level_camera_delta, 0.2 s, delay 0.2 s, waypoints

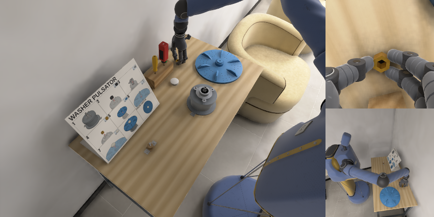R 95 914 1010, -1 100 -1, 53 0 -85, 18, tips 0 -20 177, 15 21 178, -15 20 178. Base. Camera 940, 0 82 57, 100 0 0

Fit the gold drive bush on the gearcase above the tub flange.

R504485492500501500483t500509496i500493497m500493498 B500501500
